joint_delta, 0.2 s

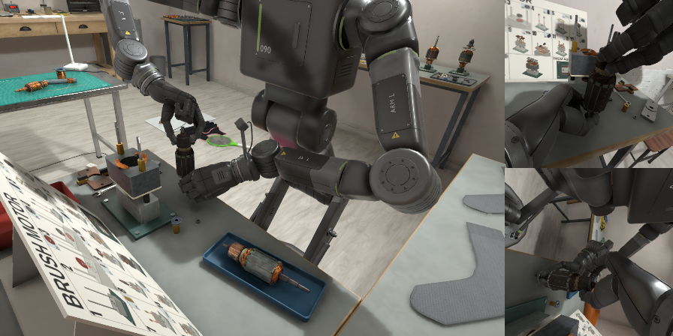R joints 108 46 -135 120 -16 28 25, 322 -56 980, 36 59 -73, -83 55 3, 25, tips 16 26 124, 25 66 125, 7 66 124, -10 43 56, -22 42 51. L joints 43 36 -101 117 -33 -51 141, 326 -47 854, 14 -75 -65, -98 -3 -18, 0, tips 25 -39 122, 18 -56 124, 6 -44 71, -10 -41 63, -22 -39 57. Torso joints 358. Base. Camera 694 490 1303, -64 -56 -52, -69 72 6

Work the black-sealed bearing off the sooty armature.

R501501501500501502501485t503527491i498489497m499486494r500500500l500500500 L482491497475472497504500t497502501i499498500m500500499r500500499l500500499 B500500500
